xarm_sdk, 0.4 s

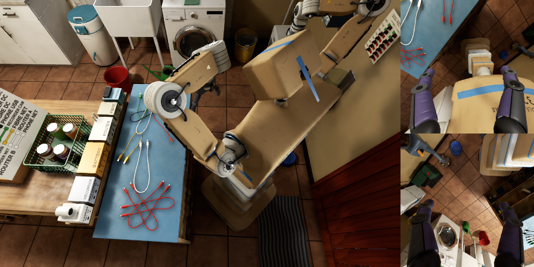R 227 -442 292, 0 1 -100, 0 100 1, 126, tips 0 -74 146, 0 74 147. L 252 128 376, 0 0 -100, 0 -100 0, 126, tips 0 75 146, 0 -74 147. Base. Camera -133 489 1077, 37 -31 -88, -68 -73 -3
right.set_servo_cartesian([227.1, -442.2, 291.5, 179.6, 0.0, 180.0])
right.set_gripper_position(850)
right.move_thumb(0.0, -74.4, 146.1)
right.move_index(0.0, 73.6, 146.7)
left.set_servo_cartesian([252.1, 127.9, 376.0, -179.8, 0.2, 0.1])
left.set_gripper_position(850)
left.move_thumb(0.0, 74.6, 146.0)
left.move_index(0.0, -74.0, 146.6)
base.move(0.0, 0.0, 0.0)

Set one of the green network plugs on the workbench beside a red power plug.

right.set_servo_cartesian([226.6, -441.3, 292.1, 179.7, -0.1, 180.0])
left.set_servo_cartesian([251.6, 129.1, 376.1, -179.8, 0.2, 0.1])
base.move(16.0, -17.8, -7.6)
